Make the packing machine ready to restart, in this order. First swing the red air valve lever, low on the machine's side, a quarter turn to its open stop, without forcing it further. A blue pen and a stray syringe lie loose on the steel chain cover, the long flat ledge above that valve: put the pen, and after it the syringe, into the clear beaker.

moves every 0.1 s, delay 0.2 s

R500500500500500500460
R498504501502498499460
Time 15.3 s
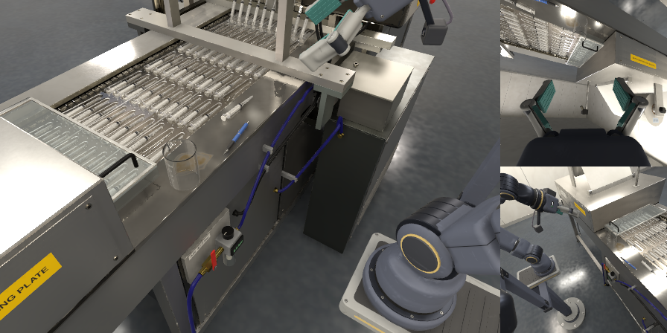C546 R519557357434572521483513402096e583530277

R494511503504494497460
R491519505506490494500
R489525506508488493500
R487527506510487492460
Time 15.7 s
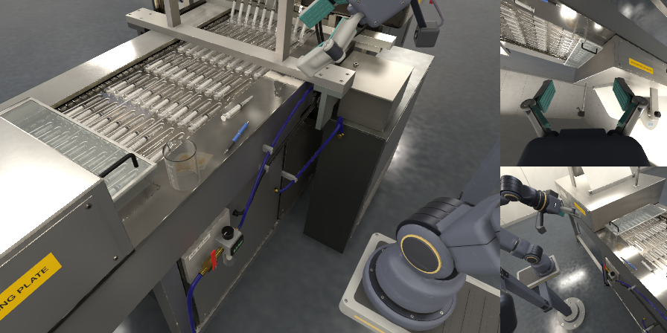C546 R517561358435574519490517402094e583529278

R486527506510486492460
R487527507510486492460
R487527507510486492460
R487527507510486492460
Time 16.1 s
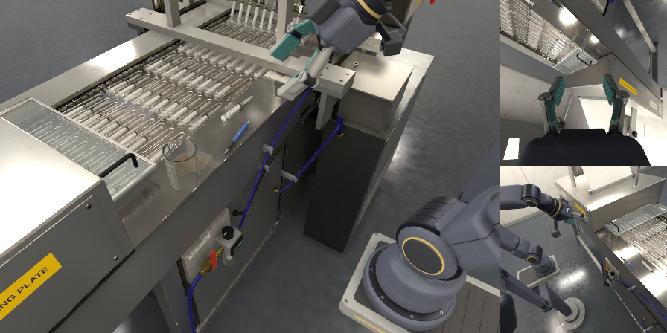C546 R512572361441579517513530406062e582526285

R487527507510486492460
R487527507510486492461
R487527507510486492500
R487527506510486492500
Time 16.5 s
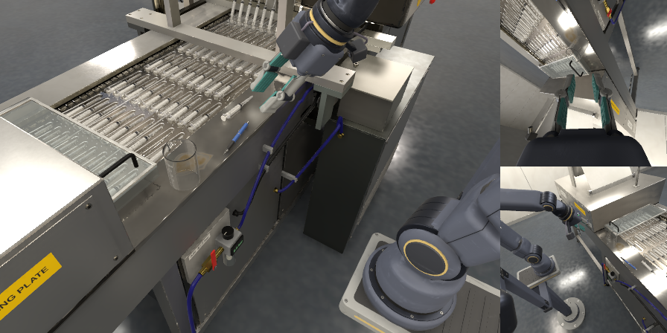C546 R506585364448584517538540416026e577523293

R487527507510486492500
R487526507510486493500
R487527507509486493500
R487527507509486492500
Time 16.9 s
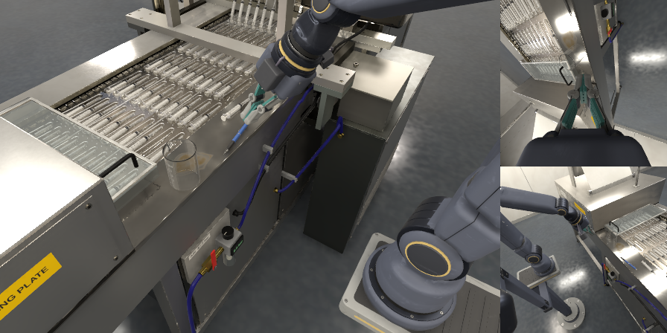C546 R500597368456588519560545433000e570520301

R488527507510486492500
R488528506510486493500
R489529505510486493500
R490530505510485493500
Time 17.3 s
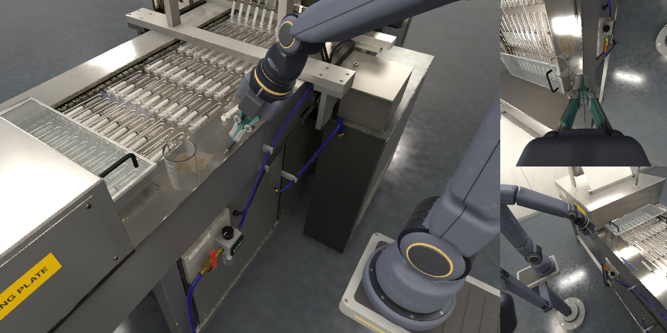C546 R495609371462590522578544455000e561519310

R491532504509485494500
R493534503509485495500
R494535503509484495500
R496536501509484495500
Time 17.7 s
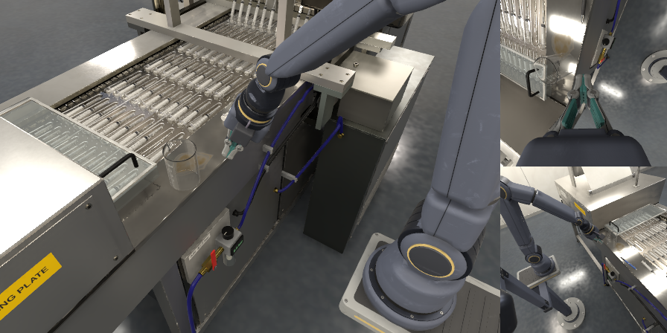C546 R490623373466590527590540480000e550521318

R497538500509484496500
R498540499508484496500
R499541498508483496500
R500541497508483497500
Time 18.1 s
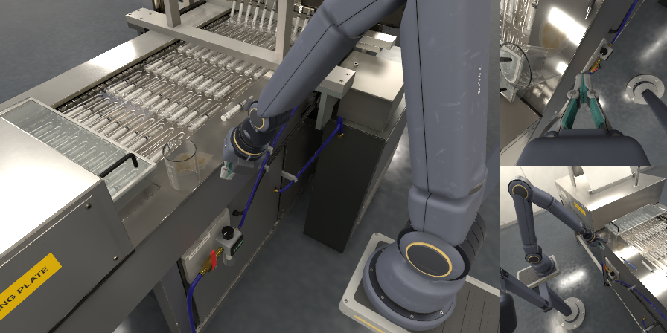C546 R489640374466589530594533508000e539525328

R501541498507483497500
R501541498507483497500
R500541498507483497500
R500542497508483496500
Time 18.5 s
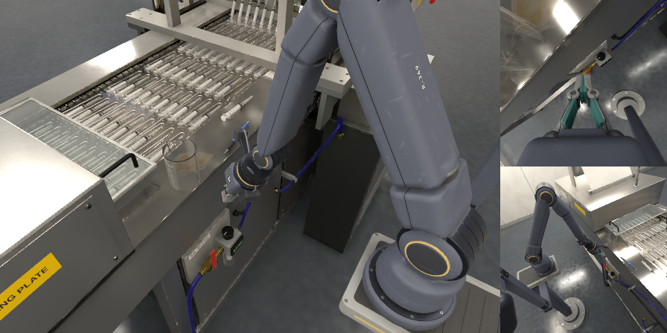C546 R488658373463588531590525536000e527535341

R501542498508483496500
R500541498508483497500
R500541497507483497500
R500540497507484497500e473544504
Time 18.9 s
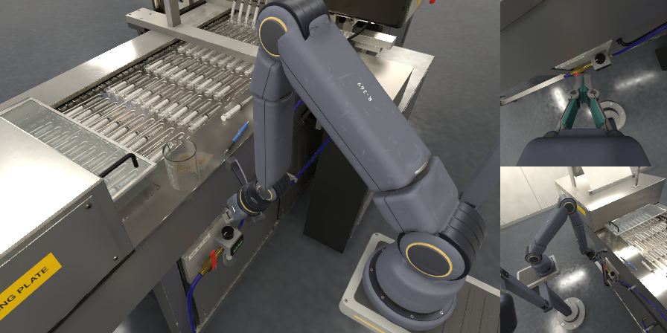C546 R488677372460586531578515560000e513551351

R500538498507485497500
R501532498506487497500
R501525498505490498500
R500515499503494499500
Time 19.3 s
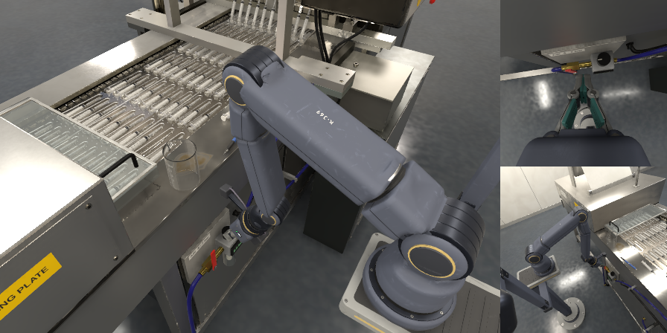C546 R488694371457585530562504579000e501570355

hold
R500501500
hold
hold
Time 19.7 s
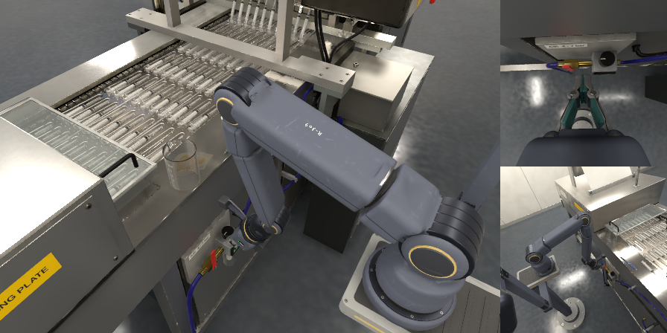C546 R488700370455585530556500583000e498579355

R499501501
R494509503
R488518505
R484520505
R483517502
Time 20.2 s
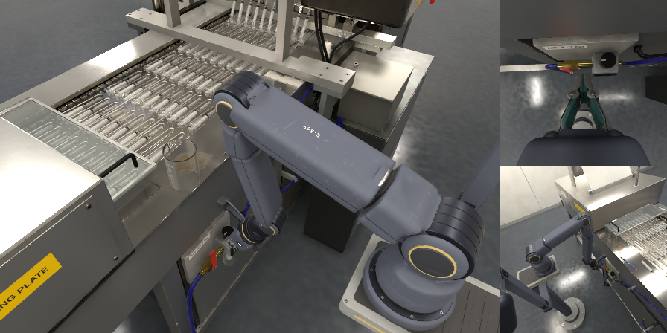C546 R486703371456585530556500583000e497580355

R485510493
R487503485
R488501482
R484503476
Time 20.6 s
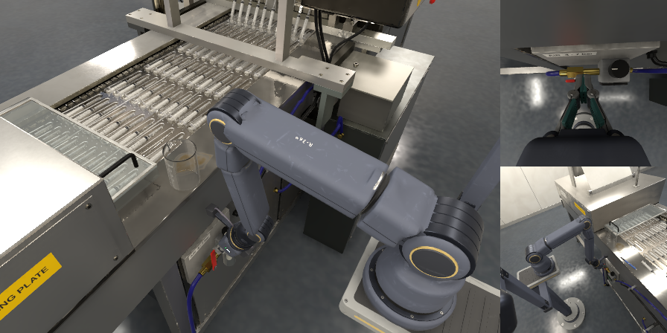C546 R480709371456585530556500583000e495587353

R483507474
R483511475
R485515477
R486518480
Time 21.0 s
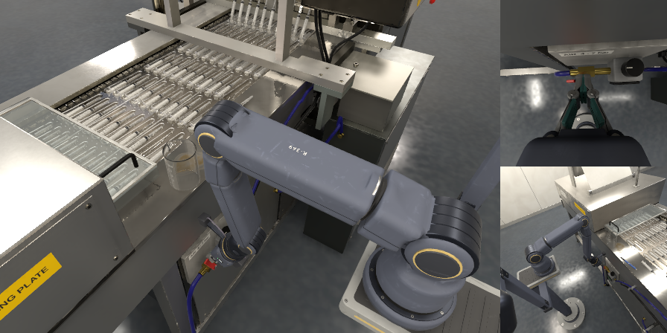C546 R476710365456584531557499582000e491587347

R489518484
R491517487
R492518490
R493519491
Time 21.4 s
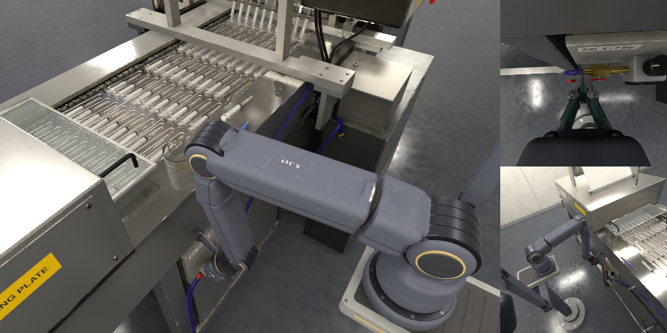C546 R472715358456584531556499583000e487592341

R494518493
R495517495
R496513497
hold
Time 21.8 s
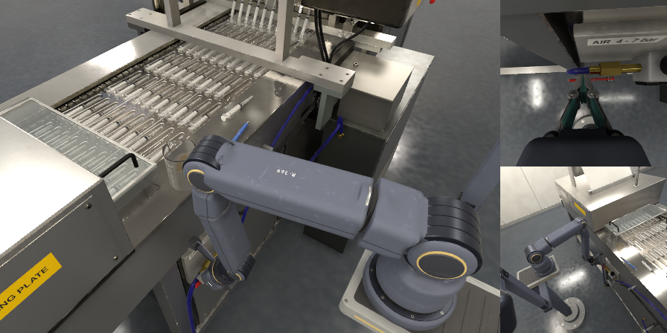C546 R470720356456584531556499583000e486598339

R497507499
hold
hold
R497510499
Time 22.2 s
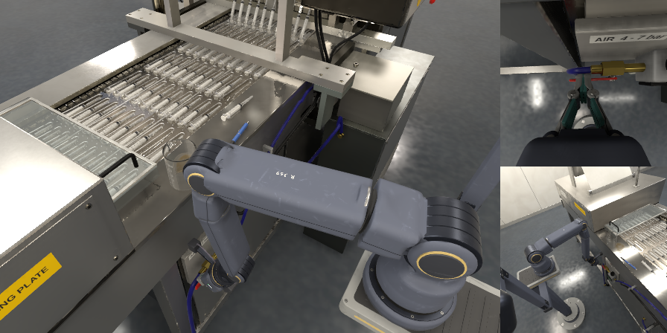C546 R470721356456584530556500583000e486599339

R497513499
R497512499
hold
R497508500
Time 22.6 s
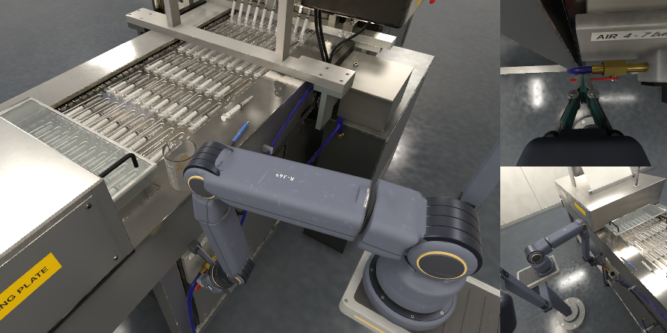C546 R470723355455584530556500583000e486601339

hold
hold
R502495499500498498500
R508482497500495496530
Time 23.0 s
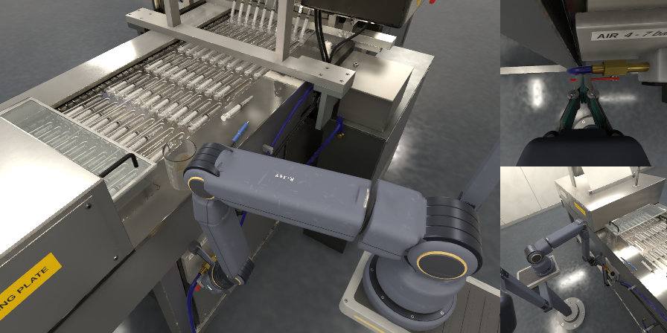C546 R470723355456584530556500583000e486601339

R512468499501492495500
R513460499502489493500
R512459500503487491500
R511461502503485490500
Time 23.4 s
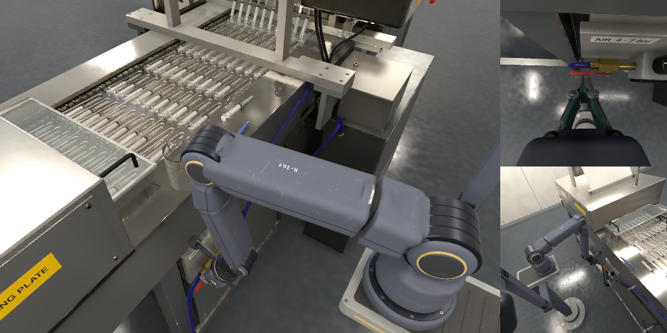C546 R473713354458587527548496588000e486593338

R510463504503485489500
R509464504504485489500
R508464504504484490500
R508464504503484490500
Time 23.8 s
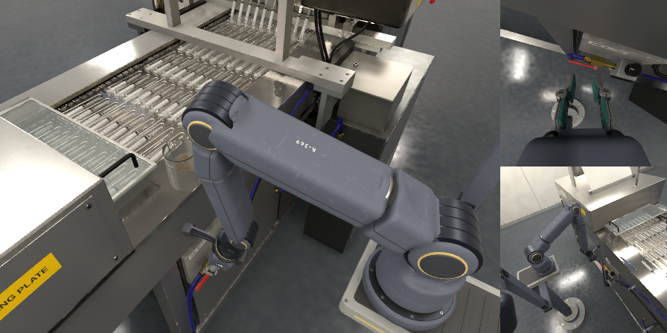C546 R478696355467592522527486595033e490573335

R509465504503485489500
R508465504504485489500
R508465504504485490500
R508465504503485490500
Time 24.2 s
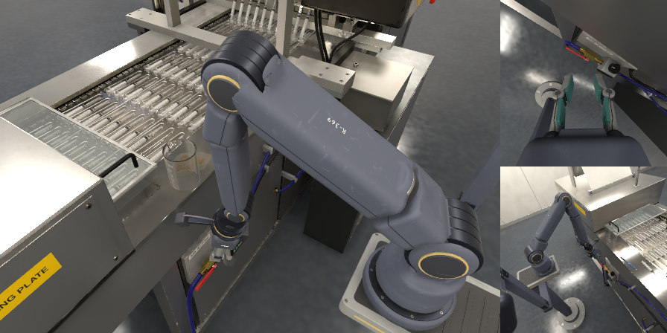C546 R482681356477595520500480598036e498555331

R508465504503485490500
R508465505503485490500
R508466506503485489500
R508466509504485489500
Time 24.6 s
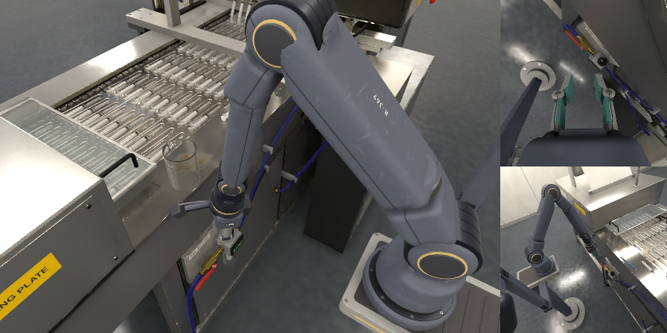C546 R485665358487597520474477594036e509541329

R508466513504485490500
R508466518503484490500
R508467524503484489500
R508467530503485489500
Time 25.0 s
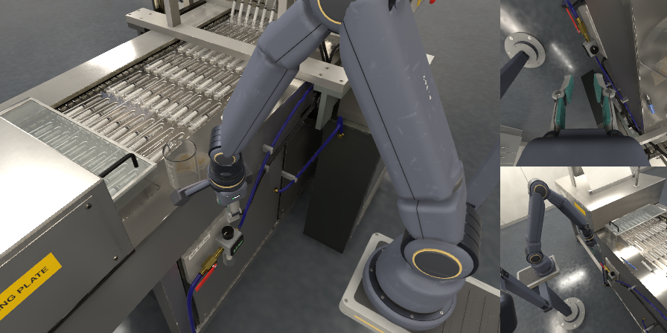C546 R489650362498597523450479584036e523532329

R508468536503485490500
R507470542503485491500
R502475545503486490500
R496481546504486490500
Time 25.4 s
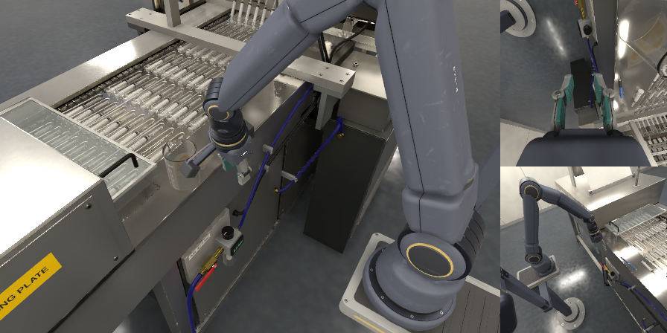C546 R494635376507596527429486569036e533528331

R487492543504486490500
R480501538503487491500
R480506529503489493500
R483507520503492496500
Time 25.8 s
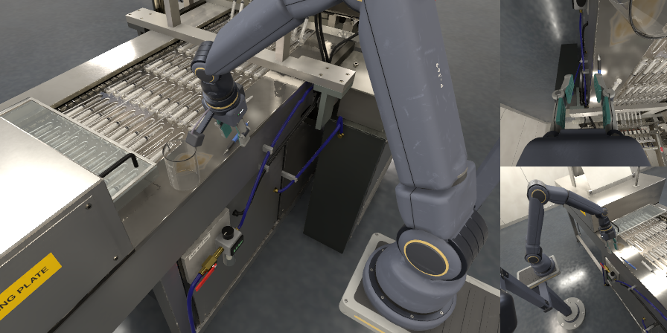C546 R491629396515593533415496552036e531531338

R490505511502496498500
hold
R499500500
R499500499
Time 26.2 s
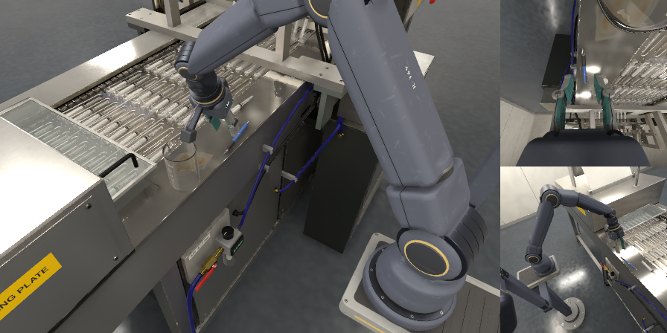C546 R486631404518591537410500543036e525537344

hold
hold
R501510502
R502520505
R503525506500499500500
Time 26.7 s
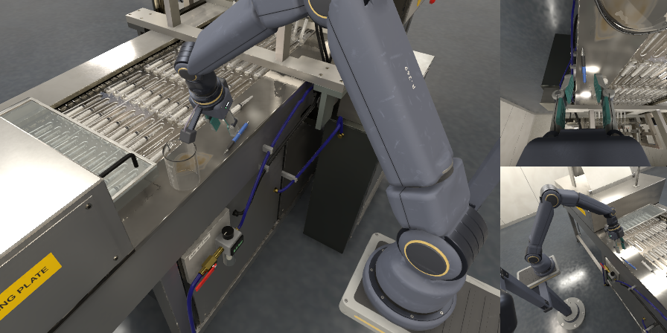C546 R486631404518591537410500543036e525537344

R503524506
R502520505
R502515503500500500471
R501512503
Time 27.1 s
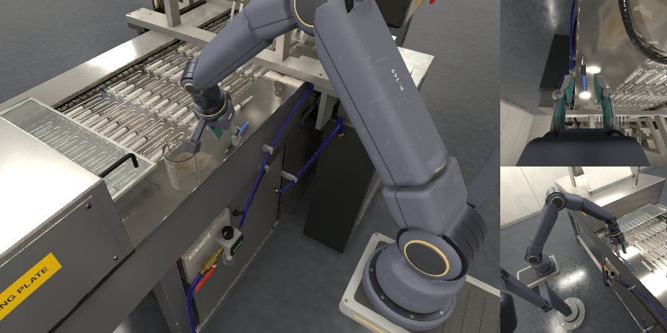C546 R487641406518591537410500543036e521542348

R501510502
R501506501
R500502501
hold
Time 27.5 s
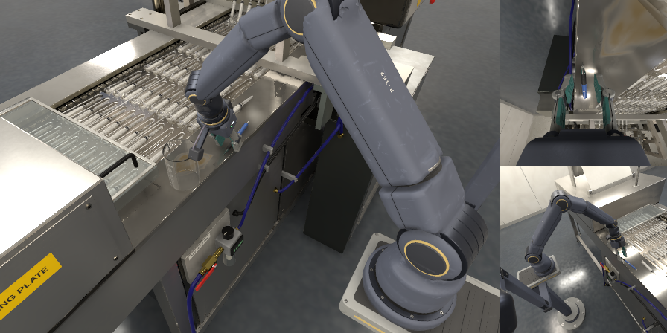C546 R488646407518591537410500543035e519544350

hold
hold
hold
hold
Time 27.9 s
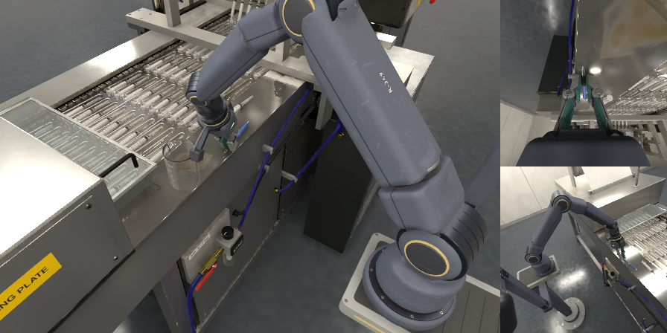C546 R488647407517591537410500543009e519545350

R499488499499502502497
R498476498497504504500
R495471496495506507500
R493471493493509509500
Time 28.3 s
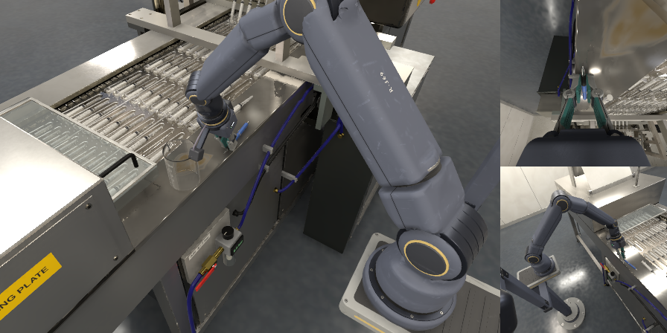C546 R487645407517592536410499544009e520544350

R492472492492511511500
R491473492492512512500
R490473492492512512500
R490473491491512511500
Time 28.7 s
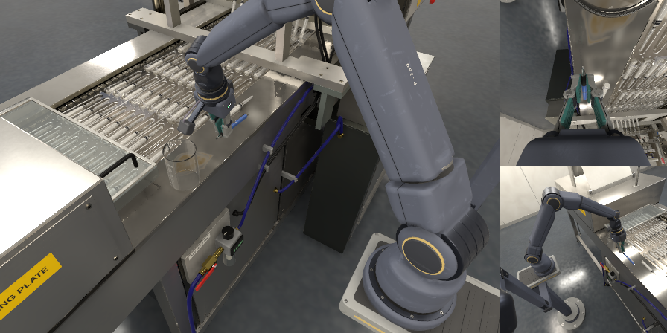C546 R485632405508596526417492555009e528538349

R490474491491512511500
R489475490492512512500
R487477489492512512500
R486478489492511512500
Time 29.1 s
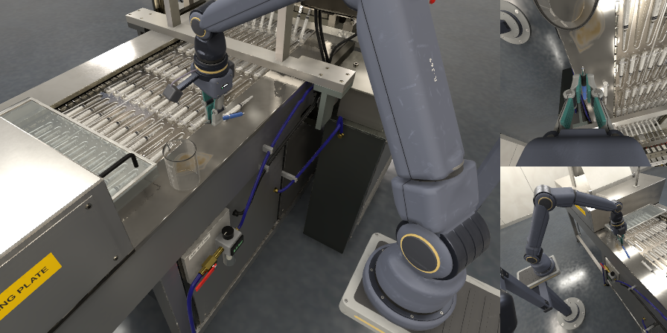C546 R480620401494599514431485571008e535534347

R486479488492511512500
R485481487491512512500
R483482486491512512500
R482483485492512512500
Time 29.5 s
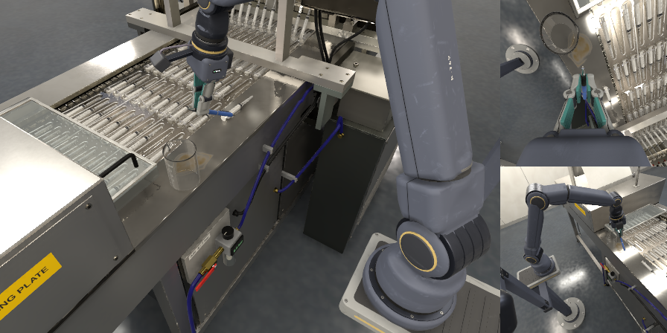C546 R474610396477597506448482584008e539531345

R481484484492512512500
R480484484491511512500
R481484484491511512500
R481485484492512512500
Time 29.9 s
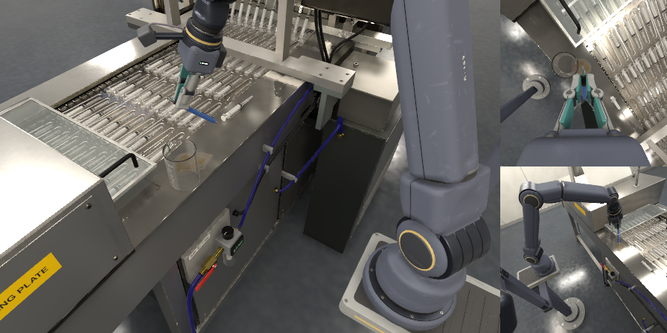C546 R466603390460591501468485594008e542529342

R482490485493512511500
R484495486493510510500
R488501488494508509500
R492505492496506507500
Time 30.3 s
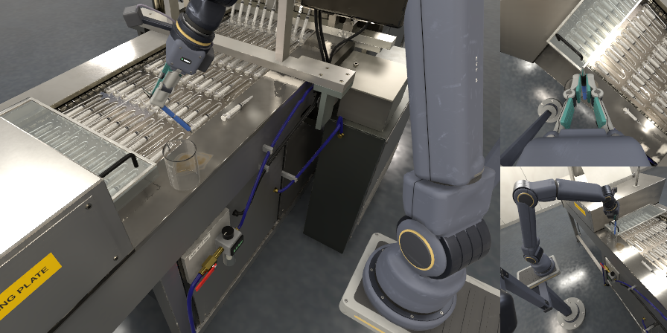C546 R457597383444583499487492599008e544527338

R496504495
R499501499499500501500
hold
R500500500
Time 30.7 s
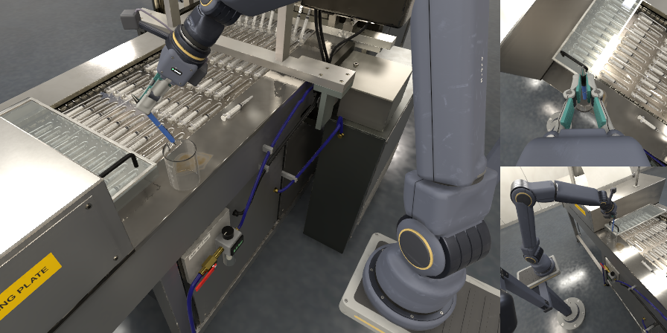C546 R453598380436576500497497600008e545527338

R501502500
R504511500
R506522501
R508530501
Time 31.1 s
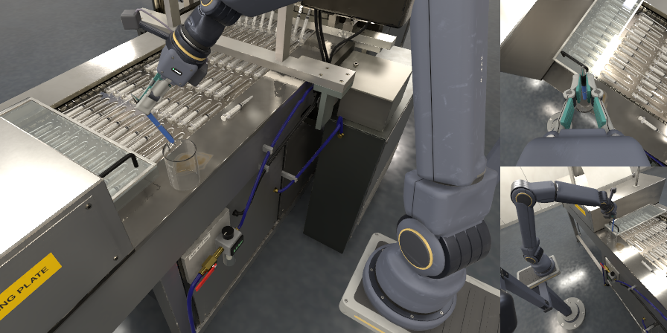C546 R453598380435576499496498600008e545527338

R510534501
R510531501501500500500
R509527501
R506521500
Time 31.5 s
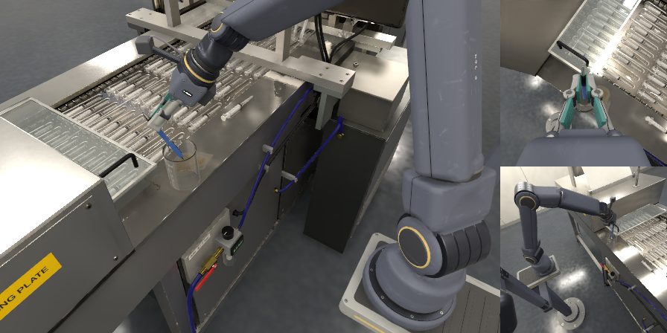C546 R456610380435576499496498600008e545529343

R504515500
R504513501
R503510500500500500513
R502506500
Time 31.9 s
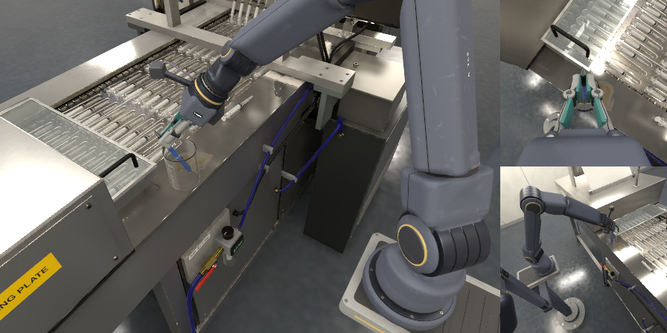C546 R459620380435576500496497600008e547531348

R501502500
hold
hold
hold
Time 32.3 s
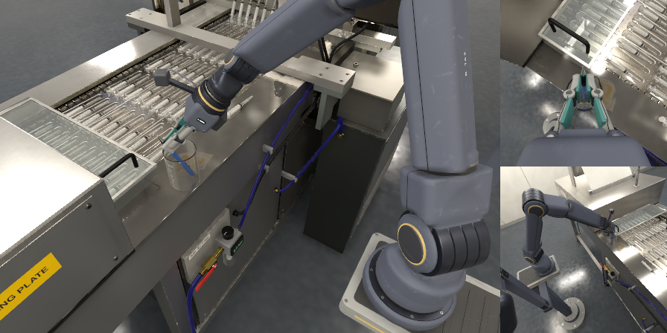C546 R460623380435576500496497600008e547532350

hold
hold
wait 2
R508489501501499499500
R516478503502498497515
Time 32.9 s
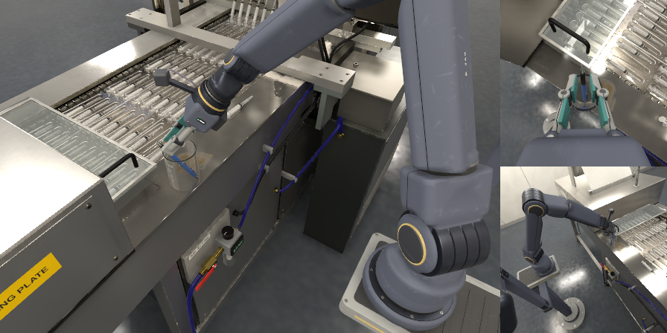C546 R460623380435576500496497600022e547532350

R521479510504496492500
R522486518506493488500
R520495523507491486500
R517502525508491485500
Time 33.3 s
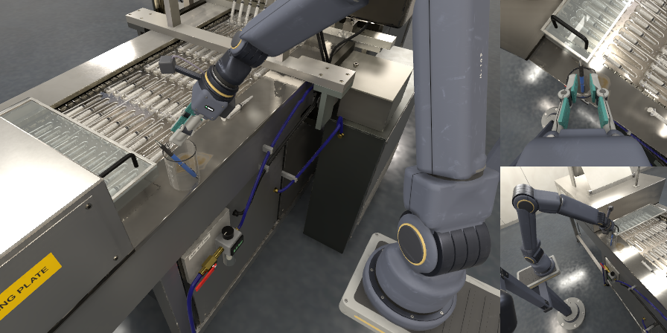C546 R466616382440580500493494600022e548528343

R516506525508491485500
R515507525508491485500
R513507525509491485500
R512507525509491485500
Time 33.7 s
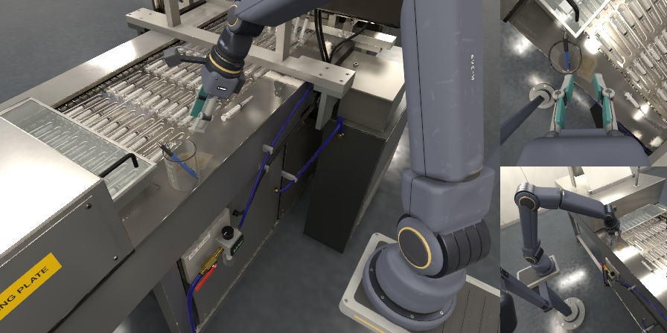C546 R475615392459591502477487596037e545529343

R510507525508491485500
R508508525508491486500
R506509526509491486500
R505509526509491485500
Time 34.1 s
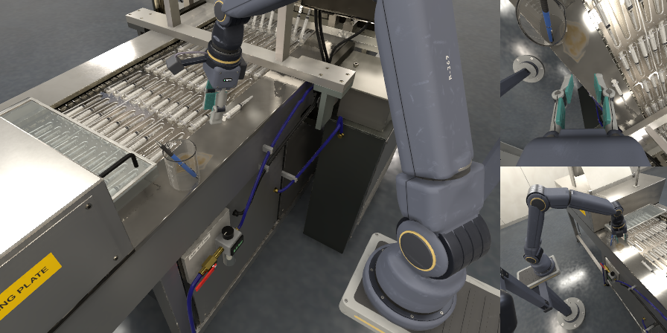C546 R481618403480598509460484590037e538533348

R503509525508491485500
R501510525508491485500
R500510526509491486500
R499510526509491486500
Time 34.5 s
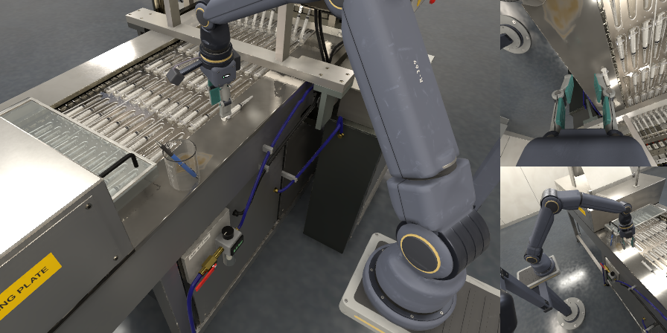C546 R483622414501598519444485582037e530539352

R498510526508491485500
R498511526508491486500
R498510524509491486500
R498509522508492487500
